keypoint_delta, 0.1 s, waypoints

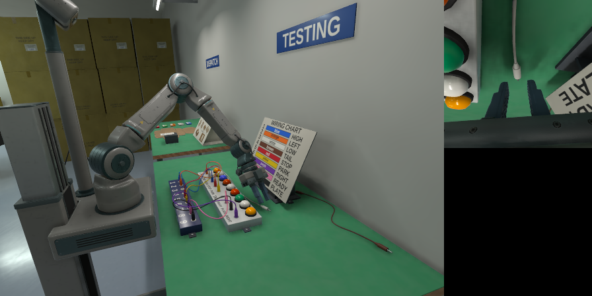R 140 471 859, 35 82 -46, 79 0 61, 27. Base. Camera 514, -2 28 96, 100 6 0

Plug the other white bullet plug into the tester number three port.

R499518499502498499502498499 B500500500
